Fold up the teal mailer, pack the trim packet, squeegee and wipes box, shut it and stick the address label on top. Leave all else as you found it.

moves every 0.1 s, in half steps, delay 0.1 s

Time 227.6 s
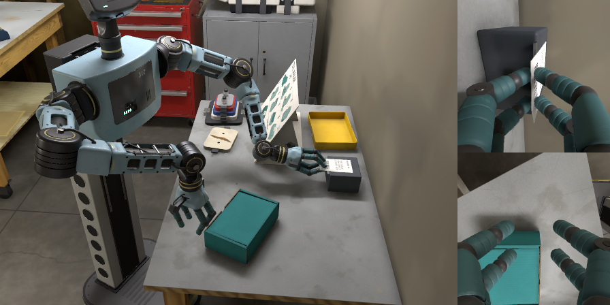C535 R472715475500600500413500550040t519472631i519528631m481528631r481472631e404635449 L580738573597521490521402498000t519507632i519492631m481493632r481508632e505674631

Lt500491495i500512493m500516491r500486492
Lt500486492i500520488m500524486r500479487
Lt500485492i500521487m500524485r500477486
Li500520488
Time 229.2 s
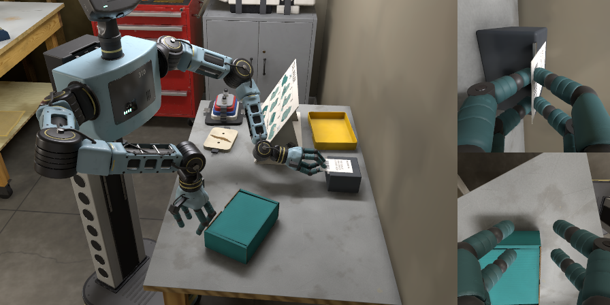C535 R472715475500600500413500550040t519472631i519528631m481528631r481472631e404635449 L581738573597521490521402498000t519505630i519494630m481495631r481506631e505674631

L473490503
R496498502 L462484505
L448470507e500482524
L449456505e501476526
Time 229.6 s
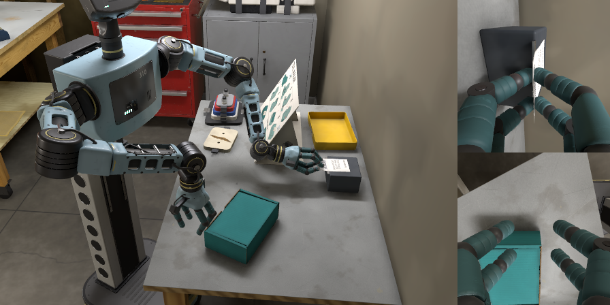C535 R472715475500600500413500550040t519472631i519528631m481528631r481472631e404635449 L577736573597521490521402498000t519505630i519494630m481496630r481507631e505674632

L457442488
L465432470
L465428445
R502498501 L455432426501502498500
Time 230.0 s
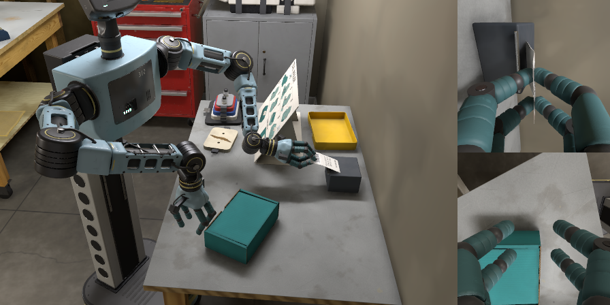C535 R472715476500600500413500550040t519472631i519528631m481528631r481472631e404635449 L570728571597521490521402498000t519505630i519494630m481496630r481506631e505670636

R517498507 L431452411501508498500
R536496511 L408474406500514500500e511510451
R554496517e555496523 L390492403500518500500
R563496519 L383500403498520499500
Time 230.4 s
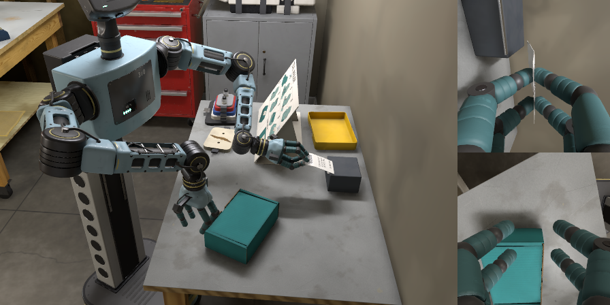C535 R475714476500600500413500550040t519472631i519528631m481528631r481472631e406635450 L559721557597521486521402497000t519505630i519494630m481496630r481506631e506669632

R565494520 L380500403498522499500
R564496521 L378502402500522500500
R565494520 L377500404500522500500
R564494521 L378500402500522500500i500519489m500522487r500477486
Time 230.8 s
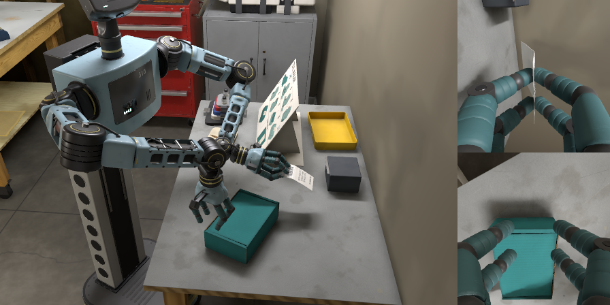C535 R486714479500600500413500550040t519472631i519528631m481528631r481472631e416635454 L541721541594521475520402494000t519505630i519494630m481496630r481506631e507673622

R565496520 L378502402498522499500e485530415
R565496520 L380502403498522499500
R565496520 L377502404500522500500
R560494519 L377502404500522500500
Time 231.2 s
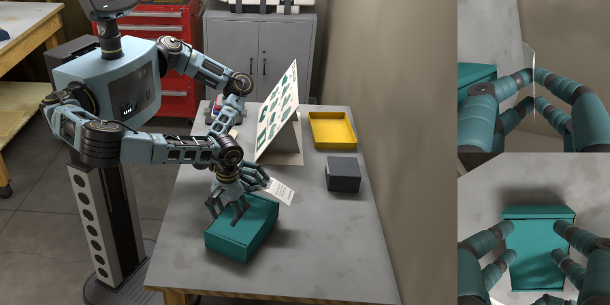C535 R496713482499600500413500550040t519472631i519528631m481528631r481472631e425637459 L522721525591521464519402492000t519505630i519494630m481496630r481506631e505679609

R542496513 L379500405500522500500
R523496509 L384500408498522499500
L415498433
R500498503 L451500462500510500500
